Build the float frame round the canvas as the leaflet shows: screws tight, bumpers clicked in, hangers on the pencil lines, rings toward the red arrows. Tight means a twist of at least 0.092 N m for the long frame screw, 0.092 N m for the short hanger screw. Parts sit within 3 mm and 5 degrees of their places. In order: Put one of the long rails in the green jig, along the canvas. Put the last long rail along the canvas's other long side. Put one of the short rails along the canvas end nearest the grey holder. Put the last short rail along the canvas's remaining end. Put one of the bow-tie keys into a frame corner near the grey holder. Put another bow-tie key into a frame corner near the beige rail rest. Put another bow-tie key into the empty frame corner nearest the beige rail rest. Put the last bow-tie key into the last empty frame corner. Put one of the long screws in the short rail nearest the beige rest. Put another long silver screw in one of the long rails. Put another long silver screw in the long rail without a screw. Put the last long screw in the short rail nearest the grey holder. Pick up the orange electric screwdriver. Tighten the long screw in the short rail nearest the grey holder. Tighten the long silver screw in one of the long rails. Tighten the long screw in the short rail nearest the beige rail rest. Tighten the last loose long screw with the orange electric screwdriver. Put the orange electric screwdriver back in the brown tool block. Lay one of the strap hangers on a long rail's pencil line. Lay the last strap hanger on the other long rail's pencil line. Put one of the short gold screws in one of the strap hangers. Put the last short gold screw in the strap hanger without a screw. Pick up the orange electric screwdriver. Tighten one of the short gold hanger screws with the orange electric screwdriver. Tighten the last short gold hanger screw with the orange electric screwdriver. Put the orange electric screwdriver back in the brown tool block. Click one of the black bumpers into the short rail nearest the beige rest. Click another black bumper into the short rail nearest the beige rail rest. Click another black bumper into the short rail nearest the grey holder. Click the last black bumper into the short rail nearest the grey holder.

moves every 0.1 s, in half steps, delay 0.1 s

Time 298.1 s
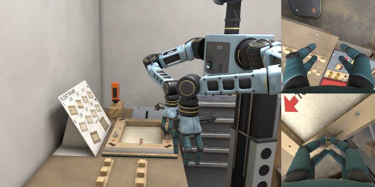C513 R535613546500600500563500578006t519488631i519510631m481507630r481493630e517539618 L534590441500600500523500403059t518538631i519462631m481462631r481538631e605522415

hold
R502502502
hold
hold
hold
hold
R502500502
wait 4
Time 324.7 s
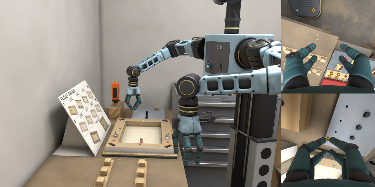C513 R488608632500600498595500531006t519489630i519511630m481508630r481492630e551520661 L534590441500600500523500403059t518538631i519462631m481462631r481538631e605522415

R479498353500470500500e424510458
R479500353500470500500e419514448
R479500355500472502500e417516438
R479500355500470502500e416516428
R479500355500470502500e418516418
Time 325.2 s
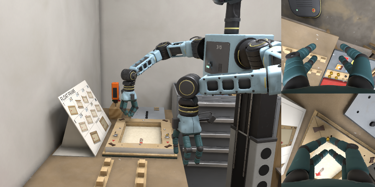C513 R483608604500600499587500549006t519489630i519511630m481508630r481492630e537522653 L533590441500600500523500403059t518538631i519462631m481462631r481538631e605522415

R481500353500470500500e422514410
R481500353500472500500e427514401
R479498353500472502500e433514391
R479498355500470502500
R479502359500470502500
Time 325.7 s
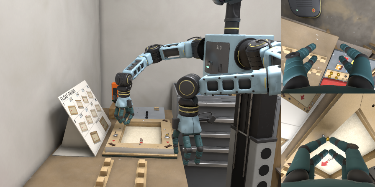C513 R478609572501600500574499567006t519489630i519511630m481508630r481492630e520526633 L533590441500600500523500403059t518538631i519462631m481462631r481538631e605522415

R482506371498472502500
R487514405498480502500
R493518446
R499514480
R500506498
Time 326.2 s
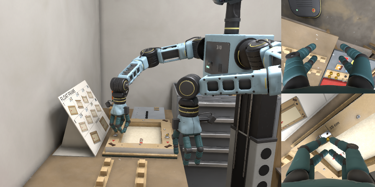C513 R475611549501600501562499578006t519489630i519511630m481508630r481492630e513529611 L533590440500600500523500403059t518538631i519462631m481462631r481538631e605522415

hold
hold
hold
hold
hold
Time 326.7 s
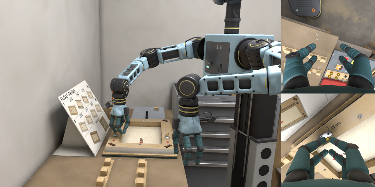C513 R475612549500600500562500578006t519489630i519511630m481508630r481492630e513530610 L534590441500600500523500403059t518538631i519462631m481462631r481538631e605522415

R502498506
hold
R500500506
R500500504
hold
hold
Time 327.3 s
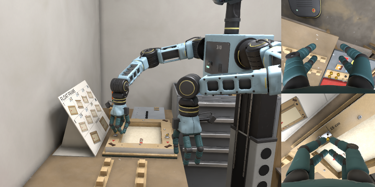C513 R474612550500600500562500578006t519489630i519511630m481508630r481492630e513530611 L534590441500600500523500403059t518538631i519462631m481462631r481538631e605522415

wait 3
R498502504
R494504506
R494506506
hold
R500502504
hold
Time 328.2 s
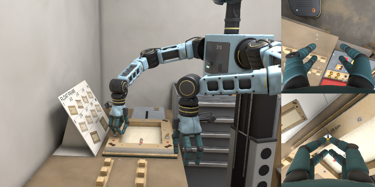C513 R473613551500600500562500578006t519489630i519511630m481508630r481492630e513530611 L533590441500600500523500403059t518538631i519462631m481462631r481538631e605522415

hold
hold
hold
R502502502
R502504502
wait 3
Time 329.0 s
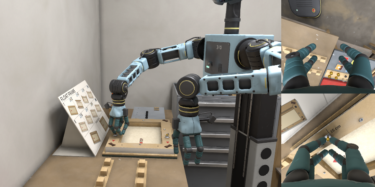C513 R473613551500600500562500578006t519489630i519511630m481508630r481492630e513531611 L534590441500600500523500403059t518538631i519462631m481462631r481538631e605522415

hold
hold
R502500502
R502502502
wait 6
R500500502
hold
hold
R502500502
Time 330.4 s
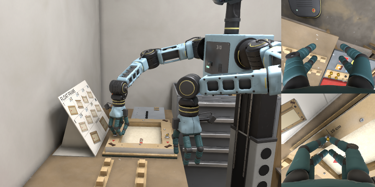C513 R473614551500600500562500578006t519489630i519511630m481508630r481492630e513531610 L534590441500600500523500403059t518538631i519462631m481462631r481538631e605522415

hold
hold
R502500502
R502502502
hold
hold
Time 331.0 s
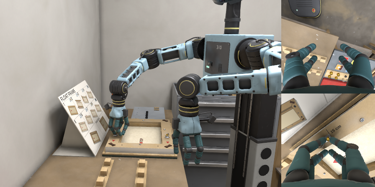C513 R473614550500600500562500578006t519489630i519511630m481508630r481492630e513531610 L534590441500600500523500403059t518538631i519462631m481462631r481538631e605522415

hold
Rt500501500
Ri500499500
Rt500499500i500501500m500501500r500499500
Rt500498500i500503500m500503500r500497500
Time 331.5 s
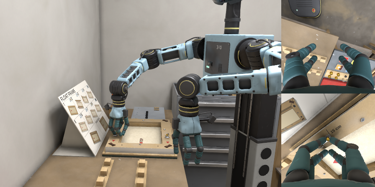C513 R473615550500600500562500578006t519488631i519511631m481508630r481492630e513531610 L534590441500600500523500403059t518538631i519462631m481462631r481538631e605522415

hold
Rm500503500r500497500
Rm500504500r500497501
Rt500499500i500501500r500496501
hold
Rm500502501
hold
Rr500499501
